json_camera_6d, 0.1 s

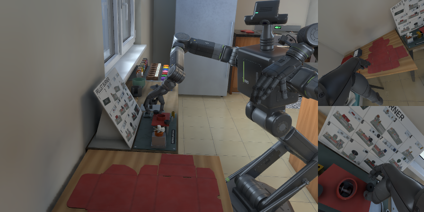R -23 28 1457, -2 93 36, -99 -5 9, 40, tips 15 19 124, 24 74 125, 6 74 125, -10 40 66, -21 39 60. L 357 -28 916, -2 93 36, 96 -8 27, 96, tips 15 12 123, 21 -106 124, 4 -106 125, -13 -107 122, -28 -104 102. Base. Camera 630, 2 -93 -36
{"right": {"position": [-0.023, 0.028, 1.457], "rotation": [-0.103, 0.352, -0.930, -0.994, -0.055, 0.090], "gripper": 0.040, "thumb": [0.015, 0.019, 0.124], "index": [0.024, 0.074, 0.125], "middle": [0.006, 0.074, 0.125], "ring": [-0.010, 0.040, 0.066], "little": [-0.021, 0.039, 0.060]}, "left": {"position": [0.357, -0.028, 0.916], "rotation": [-0.283, -0.353, 0.892, 0.959, -0.084, 0.271], "gripper": 0.096, "thumb": [0.015, 0.012, 0.123], "index": [0.021, -0.106, 0.124], "middle": [0.004, -0.106, 0.125], "ring": [-0.013, -0.107, 0.122], "little": [-0.028, -0.104, 0.102]}, "base": [0.000, 0.000, 0.000]}

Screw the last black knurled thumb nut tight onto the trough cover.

{"right": {"position": [-0.046, 0.031, 1.448], "rotation": [-0.099, 0.349, -0.932, -0.995, -0.057, 0.084], "gripper": 0.041, "thumb": [0.015, 0.019, 0.124], "index": [0.024, 0.073, 0.125], "middle": [0.006, 0.074, 0.125], "ring": [-0.010, 0.040, 0.066], "little": [-0.021, 0.039, 0.060]}, "left": {"position": [0.358, -0.028, 0.916], "rotation": [-0.283, -0.355, 0.891, 0.959, -0.084, 0.271], "gripper": 0.096, "thumb": [0.015, 0.012, 0.123], "index": [0.021, -0.106, 0.124], "middle": [0.004, -0.106, 0.125], "ring": [-0.013, -0.107, 0.122], "little": [-0.028, -0.104, 0.102]}, "base": [0.000, 0.000, 0.000]}
